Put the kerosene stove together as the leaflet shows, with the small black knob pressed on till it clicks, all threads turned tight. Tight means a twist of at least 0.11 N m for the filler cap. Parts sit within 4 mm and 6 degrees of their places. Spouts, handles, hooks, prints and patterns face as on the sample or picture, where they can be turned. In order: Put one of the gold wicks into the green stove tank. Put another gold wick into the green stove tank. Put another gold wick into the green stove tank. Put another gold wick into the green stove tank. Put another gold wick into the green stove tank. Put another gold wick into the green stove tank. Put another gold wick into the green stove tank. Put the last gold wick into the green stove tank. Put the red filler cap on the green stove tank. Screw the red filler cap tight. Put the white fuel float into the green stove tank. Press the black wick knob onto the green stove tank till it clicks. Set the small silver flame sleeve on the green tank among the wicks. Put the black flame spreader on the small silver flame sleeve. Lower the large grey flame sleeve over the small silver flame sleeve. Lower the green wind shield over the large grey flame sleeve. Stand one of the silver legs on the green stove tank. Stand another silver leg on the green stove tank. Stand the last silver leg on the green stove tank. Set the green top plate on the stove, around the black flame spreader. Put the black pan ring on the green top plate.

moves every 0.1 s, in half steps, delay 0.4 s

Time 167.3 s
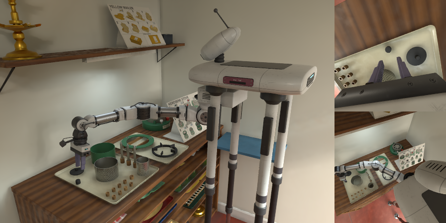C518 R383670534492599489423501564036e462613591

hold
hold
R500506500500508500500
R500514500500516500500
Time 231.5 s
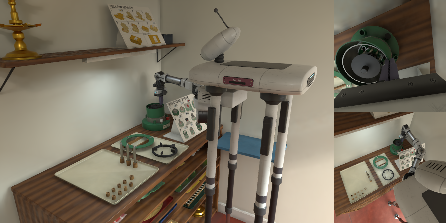C518 R487646740503600504567495574002e553599680

hold
hold
hold
hold
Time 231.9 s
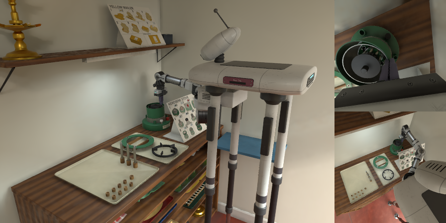C518 R487646740503600504567495574002e553601680

hold
hold
hold
R497482497500500500513
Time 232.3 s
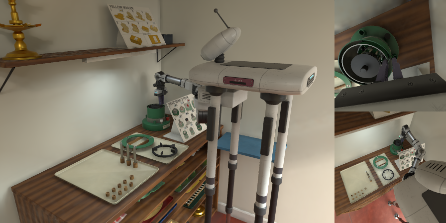C518 R487646740503600504567495574013e553601680

R495458488
R489444467500498500500
R481446442
R475460420498500501500
R471476406
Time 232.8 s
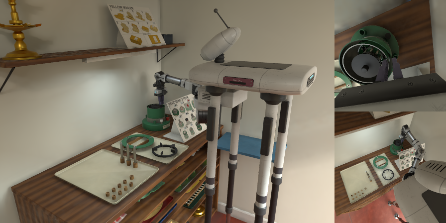C518 R487644740503600504567495574014e553600680

R468490400497502500500
R467498399497504500500
R467504399
R467506399498504501500
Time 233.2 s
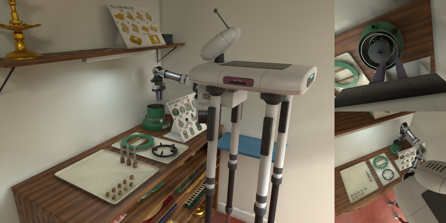C518 R483633728503600504566495575026e555594679

R465508400
R465508400498504501500
R465508400
R464508398497502500500
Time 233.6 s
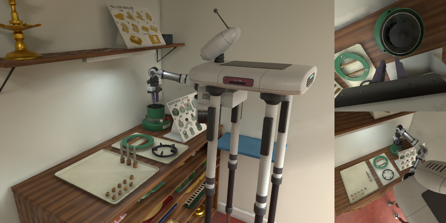C518 R476632706503600504568495574026e558592678

R464506398498504501500
R465504400498504501500
R465504400498504501500
R464504401
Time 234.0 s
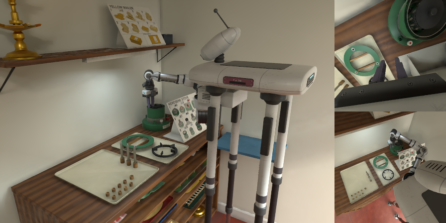C518 R468634685502600504570496572026e555591678

R465502400497502500500
R465502400497504500500
R463502400498504501500
R463502400
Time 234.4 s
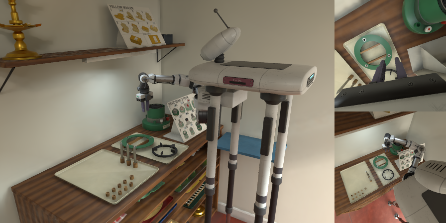C518 R460635663502600503572497570026e546588677

R464502401498502501500e432494477
R464502401497504503500
R465502400
R465502400498502501500e423508467
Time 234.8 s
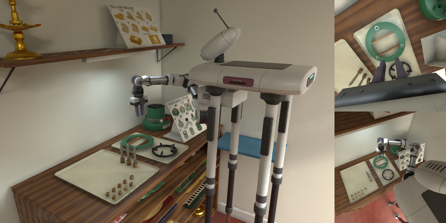C518 R452635641502600502573497568026e533585674

R465504400498504501500e416524465
R464508401e419518459
R464512401498504501500e424506450
R467518401
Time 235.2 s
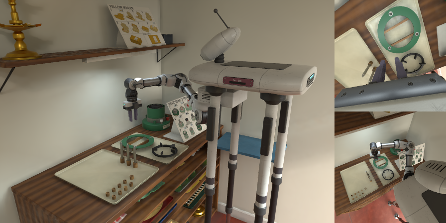C518 R444636620501600501575498566026e518583668

R470528412498502501500
R474538425498502501500
R483542451498502501500
R491538478
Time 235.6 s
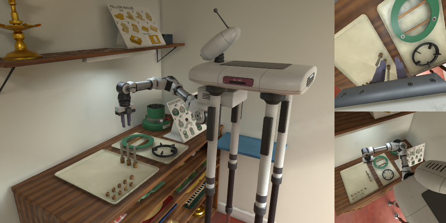C518 R436637598501600501576499564026e500586659

R499522496
hold
R500500500
hold
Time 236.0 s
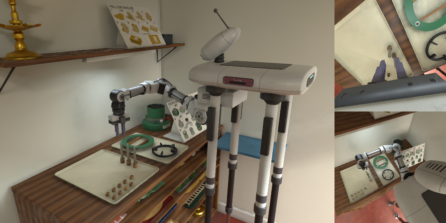C518 R430645582500600500578500563026e489588649

R500502500
R501514502
R504526502
R503532503
R501532502
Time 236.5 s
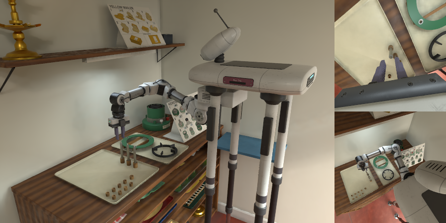C518 R430648581500600500578500563026e488590649

R500530500
R500524500
R500514500
hold
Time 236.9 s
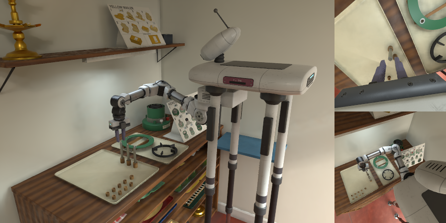C518 R430653582500600500578500563026e488592650

hold
hold
R500500500500500500474
hold
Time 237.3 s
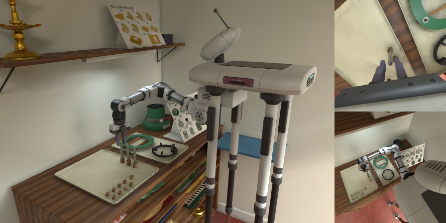C518 R430658582500600500578500563026e488594650

hold
hold
hold
hold
R500488500
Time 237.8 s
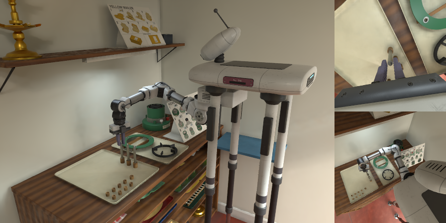C518 R430658582500600500578500563014e488594650

R500466500
R503446503500502500500
R505438509500506500500
R511440528500514500500
R525446555500522500500
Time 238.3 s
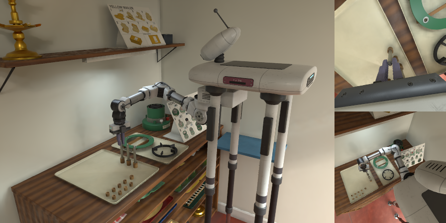C518 R430657582500600500578500563013e488594650

R536456577499526498500e565482550
R544468589499528498500e573492556
R545476596500528500500
R545482596502528499500
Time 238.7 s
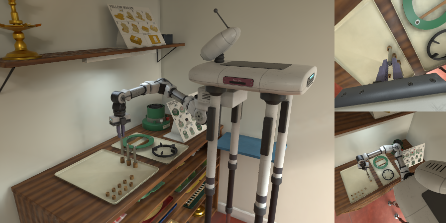C518 R432645584500600500581500559013e491587651

R546486595502528499500
R548488597500528500500
R546490598499526498500
R546490598500526497500
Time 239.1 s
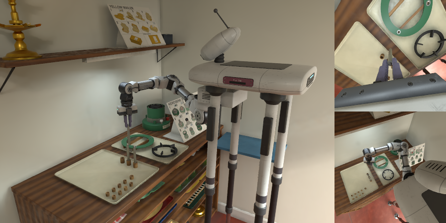C518 R441637603499600499591501541013e508584663

R546492598502528499500e582506524
R546494598500528500500
R548494597500526500500
R548494597502526499500
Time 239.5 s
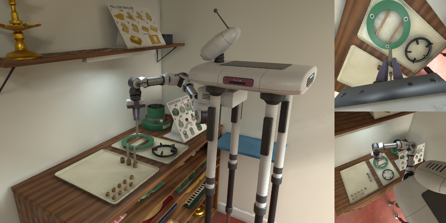C518 R451634624500600499598501522013e527583671

R548494597502526499500
R548494597500526500500
R548494597500526500500
R548492597502526499500e555510499
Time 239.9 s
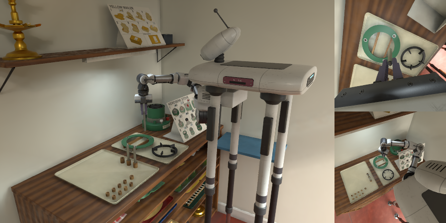C518 R462633645500600499600500501013e545584675

R549492595502526499500
R549492595500526500500
R550490597500528500500
R549490595502528499500
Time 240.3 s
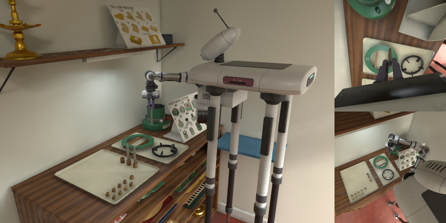C518 R472631666500600499598500481013e561585675

R548490597502526499500
R548488597503526500500
R548488597503526500500
R545488596500528500500
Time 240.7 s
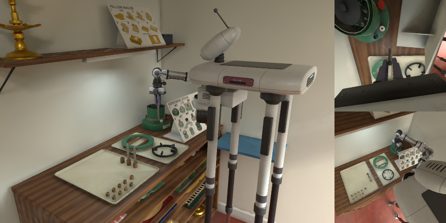C518 R483629686500600499592500462013e571586674

R537492600500528500500
R527498604503528500500
R511512597503528500500
R491528587502528499500
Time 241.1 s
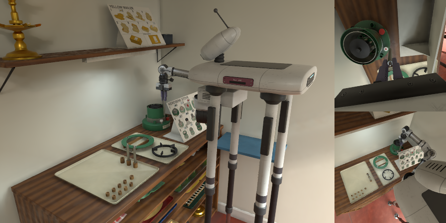C518 R494627707500600499583500444013e575586673

R480540565502522499500
R482542534503514500500
R491532511501508502500
R496514501
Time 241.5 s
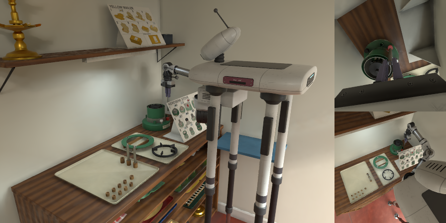C518 R501627729499600499569500428013e570587675

hold
hold
R500500500
R497506500
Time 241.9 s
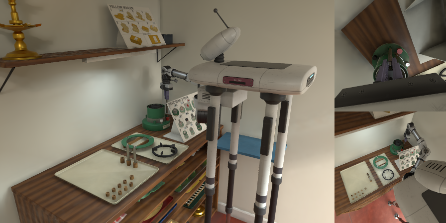C518 R498635738500600500560500420013e562591677

R493516498502500499500
R492522499
R496520498
R499518498
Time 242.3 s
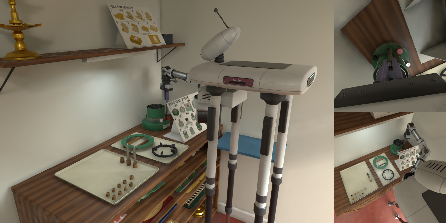C518 R498636738499600500559500420013e562592678

R500520500
R500526500
R500528500e504520505
R500520500
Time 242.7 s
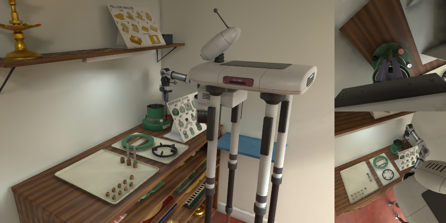C518 R496640738500600500559500420013e562593678

R500508500
hold
hold
R500504500500500500513
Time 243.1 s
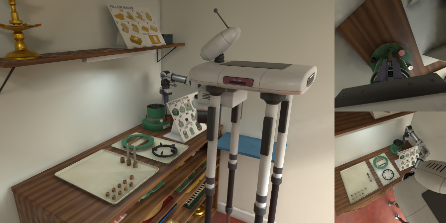C518 R496645738500600500559500420013e563596679

hold
hold
hold
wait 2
R500488500
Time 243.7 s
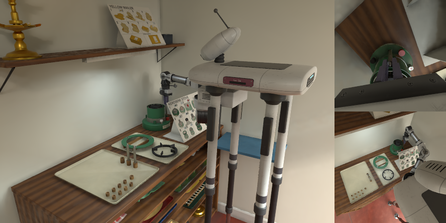C518 R496645738500600501559500419013e563597679

R500466500
R496450493500496500500
R493444480501490504500
R486450457504480507500
